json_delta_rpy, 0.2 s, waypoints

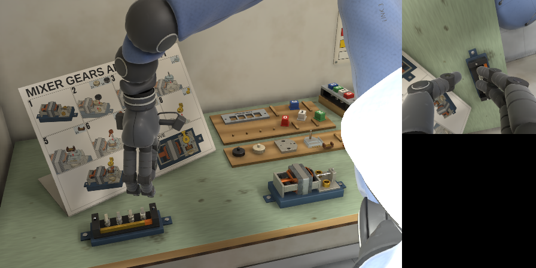R 560 -378 102, 5 -1 -100, -15 99 -1, 30, tips 0 -27 177, 15 25 178, -15 25 178. Base. Camera 184 333 662, 29 -82 -50, -95 -31 -5

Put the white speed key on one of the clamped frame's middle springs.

{"arm": {"position": {"x": -25.5, "y": -50.1, "z": 4.6}, "rotation": {"roll": -2.4, "pitch": -5.0, "yaw": -2.9}, "grip": 0.20, "thumb": {"thumb_x": 0.0, "thumb_y": -0.2, "thumb_z": 0.0}, "index": {"index_x": 0.0, "index_y": -0.3, "index_z": -0.1}, "middle": {"middle_x": 0.0, "middle_y": 0.2, "middle_z": -0.1}}}
